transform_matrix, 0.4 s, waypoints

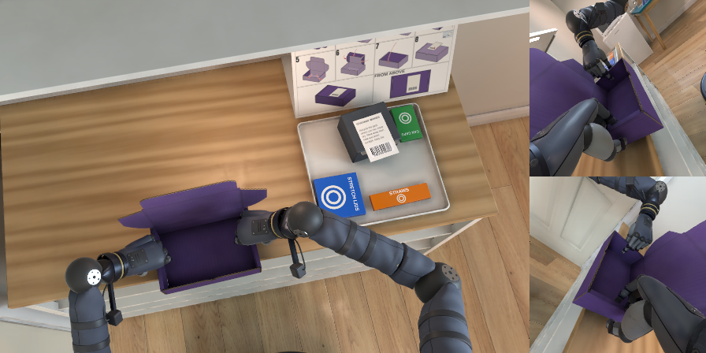R 523 -9 852, 11 0 -99, 19 98 2, 18, tips 15 23 124, 15 70 125, 7 44 74, -10 40 66, -21 39 60. L 528 214 840, 15 -13 -98, -14 98 -15, 1, tips 15 -33 124, 17 -53 124, 6 -45 59, -10 -43 56, -22 -42 50. Base. Camera 253 39 2115, 31 -9 -95, -25 -97 1
right matrix: -0.975 0.195 0.110 0.523 0.196 0.981 -0.004 -0.009 -0.108 0.017 -0.994 0.852; gripper: 0.018; thumb: 0.015 0.023 0.124; index: 0.015 0.070 0.125; middle: 0.007 0.044 0.074; ring: -0.010 0.040 0.066; little: -0.021 0.039 0.060
left matrix: -0.979 -0.135 0.150 0.528 -0.155 0.979 -0.129 0.214 -0.129 -0.150 -0.980 0.840; gripper: 0.001; thumb: 0.015 -0.033 0.124; index: 0.017 -0.053 0.124; middle: 0.006 -0.045 0.059; ring: -0.010 -0.043 0.056; little: -0.022 -0.042 0.050
base: 0.000 0.000 0.000

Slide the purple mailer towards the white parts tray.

right matrix: -0.975 0.195 0.104 0.526 0.196 0.981 0.006 -0.009 -0.100 0.027 -0.995 0.849; gripper: 0.012; thumb: 0.015 0.028 0.124; index: 0.015 0.065 0.125; middle: 0.006 0.044 0.075
left matrix: -0.983 -0.141 0.117 0.528 -0.150 0.986 -0.074 0.216 -0.105 -0.090 -0.990 0.831; gripper: 0.000; thumb: 0.016 -0.046 0.120; index: 0.018 -0.044 0.120; middle: 0.006 -0.045 0.062; little: -0.021 -0.042 0.050
